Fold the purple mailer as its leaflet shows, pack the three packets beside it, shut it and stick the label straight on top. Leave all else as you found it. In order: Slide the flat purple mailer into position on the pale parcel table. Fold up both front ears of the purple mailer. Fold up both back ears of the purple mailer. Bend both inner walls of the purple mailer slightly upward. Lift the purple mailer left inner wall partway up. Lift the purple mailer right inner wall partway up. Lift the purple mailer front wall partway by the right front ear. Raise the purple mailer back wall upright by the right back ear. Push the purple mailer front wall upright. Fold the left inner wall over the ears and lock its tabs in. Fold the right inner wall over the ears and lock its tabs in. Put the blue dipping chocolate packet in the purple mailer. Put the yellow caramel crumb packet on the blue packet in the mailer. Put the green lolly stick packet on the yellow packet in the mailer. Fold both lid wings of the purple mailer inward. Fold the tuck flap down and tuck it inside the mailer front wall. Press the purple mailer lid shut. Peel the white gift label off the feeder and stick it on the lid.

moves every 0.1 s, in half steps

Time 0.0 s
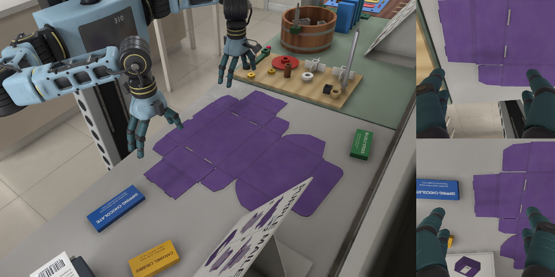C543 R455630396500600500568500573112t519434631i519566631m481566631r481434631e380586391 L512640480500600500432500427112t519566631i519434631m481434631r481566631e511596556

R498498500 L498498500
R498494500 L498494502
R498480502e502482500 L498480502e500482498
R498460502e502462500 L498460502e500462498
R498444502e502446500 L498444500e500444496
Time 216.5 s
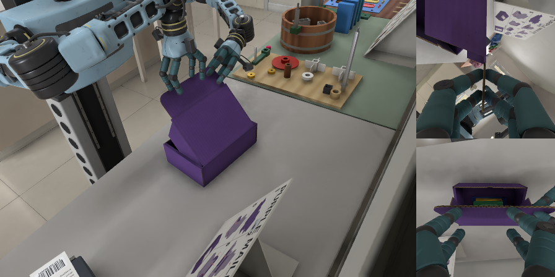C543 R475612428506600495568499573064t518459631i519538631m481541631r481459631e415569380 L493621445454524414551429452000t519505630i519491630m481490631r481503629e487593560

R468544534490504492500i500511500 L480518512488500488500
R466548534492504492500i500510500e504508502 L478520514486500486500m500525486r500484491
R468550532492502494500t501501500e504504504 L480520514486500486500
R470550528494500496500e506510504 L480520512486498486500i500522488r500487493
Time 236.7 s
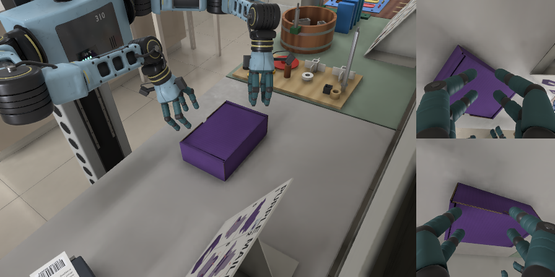C543 R472640427535594497525493597066t519459631i519541631m481541631r481459631e406576369 L524634432492592462506463407024t519520631i519480631m481480631r481520631e501592524

hold
L498498500
B500500496
B498500485
B496499468
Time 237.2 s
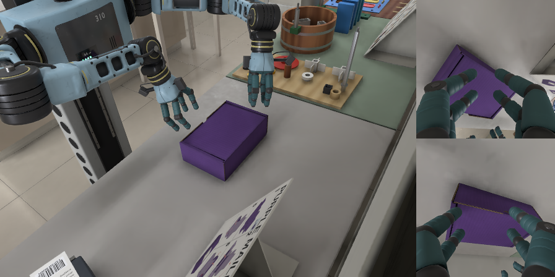C543 R471640426535594497525494597066t519459631i519541631m481541631r481459631e404576369 L524634431492592462505463407024t519520631i519480631m481480631r481520631e501592522

B495499452
B494499440
B493499432
B492499428
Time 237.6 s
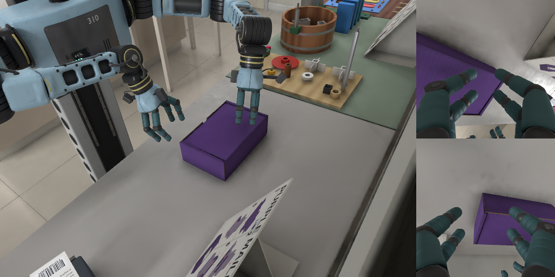C543 R460640415534594492539493592066t519459631i519541631m481541631r481459631e383576368 L513634412486592464492463408024t519520631i519480631m481480631r481520631e504592504

B493499429
B493499435
B494499446
B496500459
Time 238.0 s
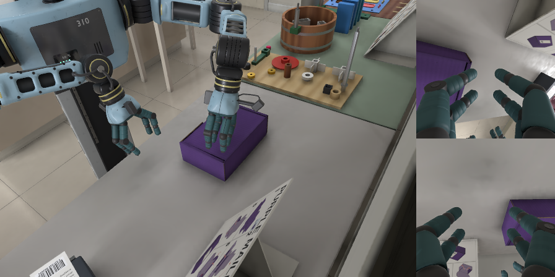C543 R443640403532594486556493582066t519459631i519541631m481541631r481459631e359576372 L495634390480592467474463411024t519520631i519480631m481480631r481520631e503592482

B498500476
hold
hold
hold
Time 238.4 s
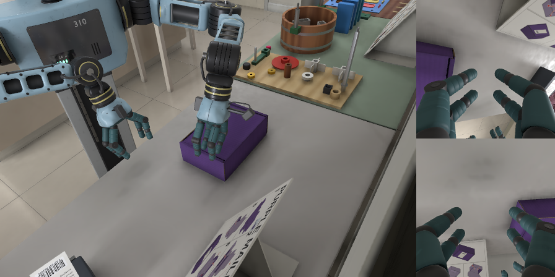C543 R438640400531594484561493579066t519459631i519541631m481541631r481459631e354576373 L488634384478592469468463413024t519520631i519480631m481480631r481520631e503592477

hold
hold
R476492472480484504500t500504500i500497500m500497500r500503500 L516498534506480502500
R456484442460468508500t500512500i500489500m500489500r500512500 L537496566512460504500
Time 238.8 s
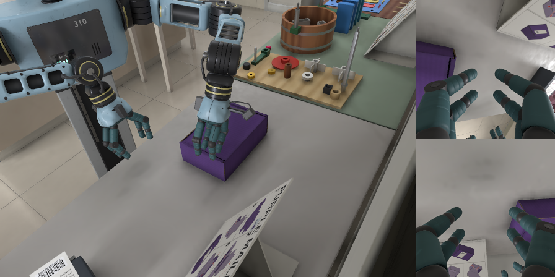C543 R438640400531594483561494579066t519459631i519541631m481541631r481459631e354576373 L489634384478592469469463413024t519520631i519480631m481480631r481520631e503592478

R435476411444456512500t500512500i500489500m500489500 L555496600516444506500
R423472397436450515500t500512500i500489500m500488500r500512500 L565494619520438508500
R417472385434450517500t500512500i500488500m500488500r500512500e404464499 L573496631520436508500
R413476381434448519500t500505500i500494500m500494500r500505500e392472503 L579494639522434510500
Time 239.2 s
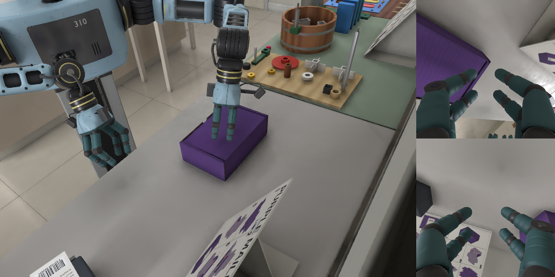C543 R427636384533586462537525589037t519475631i519528632m481527632r481473631e342570372 L499633402484594471501471404024t519520631i519480631m481480631r481520631e507591494

R411484377434448517500t500508497i500486496m500486496r500513496e386484511 L581494643522434508500
R411492377432448517500t500503500i500494500m500494500r500505500 L583494647522434508500
R409502377432448517500t500509497i500485495m500485495r500515495 L583496647522434508500
R409510377432450517500t500500501i500500501m500501501r500499501e358552529 L581496645522434508500
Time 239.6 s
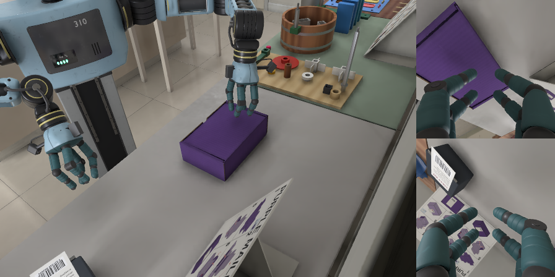C543 R414634364540572443509559581018t519483630i519517630m481516630r481484630e322569374 L512633424489597477536482408024t519520631i519480631m481480631r481520631e506588512

R409520377434450517500t500508498i500487496m500487496r500512496e352578543 L579496637522436508500
R409524377432450517500t500497502i500505502m500505502r500495502e358590557 L573496629522436508500
R411526385432450517500e375578567 L567496617522434508500
R419524399434452517500r500492503e399564567 L559496604520438508500e488494532
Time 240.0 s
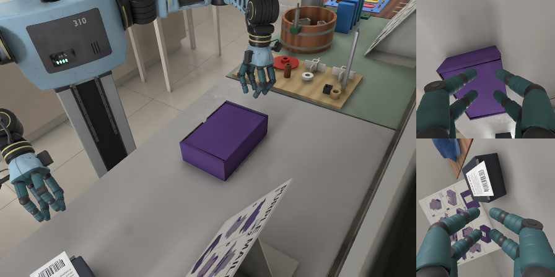C543 R403636346550556434487580558012t519485630i519513629m481513629r481487629e300581382 L523632443491598483563492422024t519520631i519480631m481480631r481520631e503585525

R441518432452464512500 L541496572514454506500e488496526
R466512462472478508500 L522498542
hold
R494502496 L502500506502496500500
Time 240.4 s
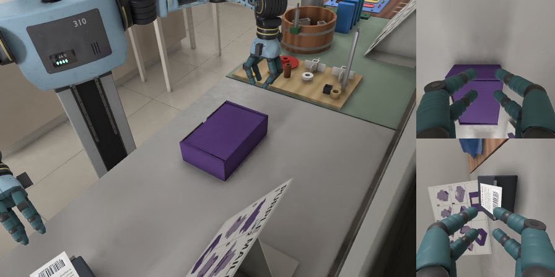C543 R394638335560543432472590532021t519482631i519518631m481518631r481481631e292586388 L529632454492599488580500440024t519520631i519480631m481480631r481520631e501584529

R496500500498500500500
hold
hold
hold
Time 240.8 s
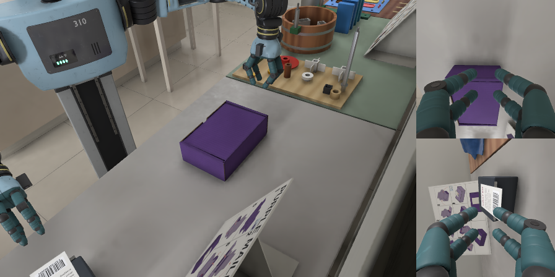C543 R394639335560542432472591532021t519482631i519518631m481518631r481481631e292586388 L530632454492599489580500440024t519520631i519480631m481480631r481520631e501584529

R508526490
R516554476
R522570468
R524568464500498500500
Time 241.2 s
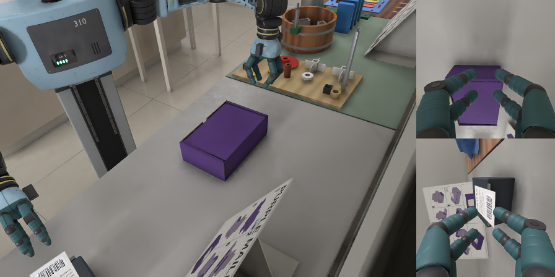C543 R396646331560542432472591532021t519482631i519518631m481518631r481481631e296587385 L530632454492599489580500440024t519520631i519480631m481480631r481520631e501584529

R524550468
R522532472
R520518478
R518512482
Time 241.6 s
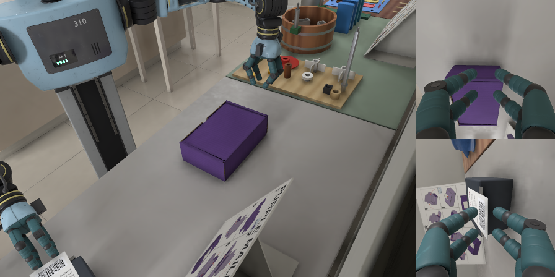C543 R400652327561542433472591531021t519482631i519518631m481518631r481481631e302590381 L530632454492599489580500440024t519520631i519480631m481480631r481520631e501584529

R512506488
hold
R500500498
hold
hold
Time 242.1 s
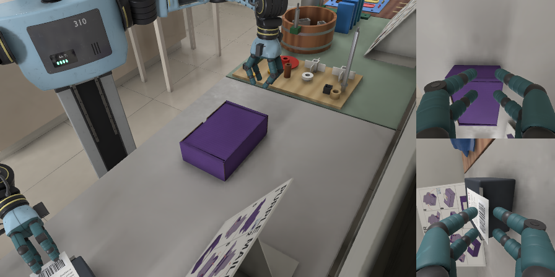C543 R401653325560542433472591531021t519482631i519518631m481518631r481481631e304590380 L530632454492599489580500440024t519520631i519480631m481480631r481520631e501584529

hold
Rt500505500i500496500m500496500r500506500
hold
Rt500505500i500495500m500496500r500506500
Rt500505500i500496500m500496500r500506500
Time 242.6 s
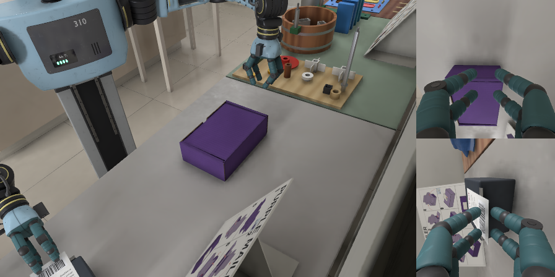C543 R401653325560542433472591531011t519487631i519514631m481515631r481487631e304590380 L530632454492599489580500440024t519520631i519480631m481480631r481520631e501584529

Rt500505500i500496500m500496500r500506500
Rt500505500i500496500m500496500r500506500
Rt500505500i500496500m500496500r500506500
Rt500505500i500496500m500496500
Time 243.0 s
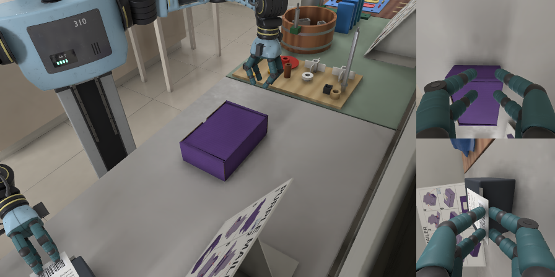C543 R401653325560542433472591531001t519493631i519510631m481510631r481493632e304590380 L530632454492599489580500440024t519520631i519480631m481480631r481520631e501584529

Ri500495500m500496500r500501500
Rt499500500i500501500m500498500
Rt500506497i500492496m500492496r500510495
Rt500512494i500484492m500485492r500519490
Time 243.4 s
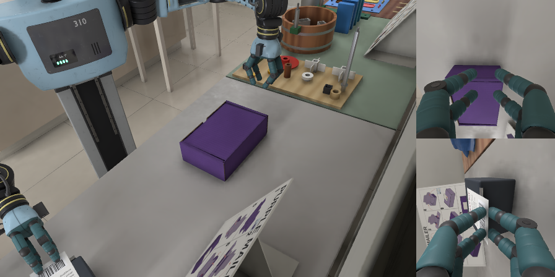C543 R401653325560542432472591531000t519494631i519509631m481508631r481494631e304590380 L530632454492599489580500440024t519520631i519480631m481480631r481520631e501584529

Rt500515492i500478488m500479488r500524486
hold
R498500502r500522487
R498490502
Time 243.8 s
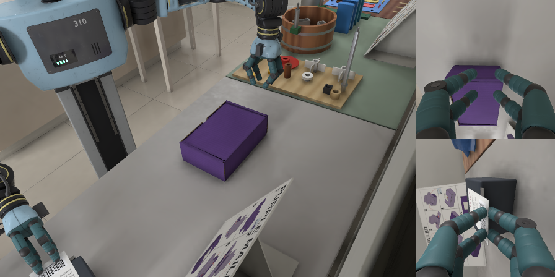C543 R402652325561542432472591531000t519496630i519508630m481508630r481496631e304590380 L530632454492599489580500440024t519520631i519480631m481480631r481520631e501584529

R500478500
R504464496
R506450494
R506436492
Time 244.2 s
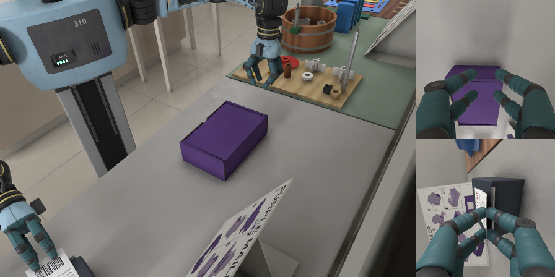C543 R402648324560542432472591532000t519496630i519507630m481507630r481496631e304588380 L530632454492599489580500440024t519520631i519480631m481480631r481520631e501584529

R508422492
R506410492
R506406494
R504426496
